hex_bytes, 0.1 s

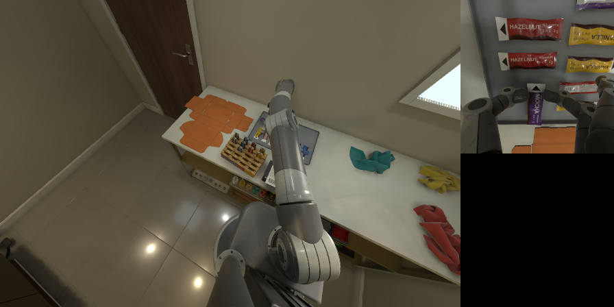R 294 828 717, -2 100 -4, -48 -4 -88, 23, tips 0 -26 157, 30 113 165, 0 20 160, -30 114 166. Base. Camera 1658, 0 87 50, 100 0 0

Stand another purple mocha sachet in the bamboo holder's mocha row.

7F88216AE800800800DF1800800800800800800800800800800800800800800800
